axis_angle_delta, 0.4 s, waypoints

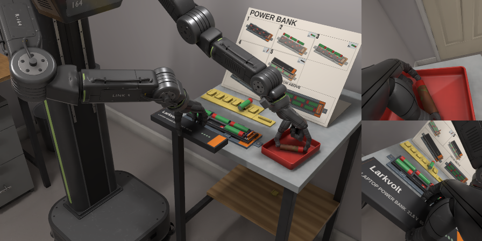R 457 19 88, 0 0 -100, 0 100 0, 52, tips 12 8 105, 17 72 105, 3 72 105, -11 73 102, -23 67 91. L 685 213 22, 13 -27 -95, -90 -43 0, 44, tips 14 -1 102, 13 -78 102, 5 -37 53, -8 -36 47, -18 -35 43. Base. Camera 1063 -642 708, -57 60 -56, 73 68 -2

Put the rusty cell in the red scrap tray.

right position: 0.0 0.0 0.0; gripper: 3.7; thumb: 0.2 3.7 -1.0; index: 0.0 -2.2 -0.3; middle: 0.1 -1.3 -0.2; ring: 0.1 -0.6 0.0; little: 0.0 0.0 0.0
left position: -0.3 0.1 2.0; rotation: 0.38 -0.60 -0.70 0.4; gripper: 4.2; thumb: -0.2 -0.1 0.0; index: 0.1 0.2 0.0; middle: 0.0 0.0 0.0; ring: 0.0 0.1 0.0; little: 0.0 0.0 0.0
base: 0.0 0.0 0.0
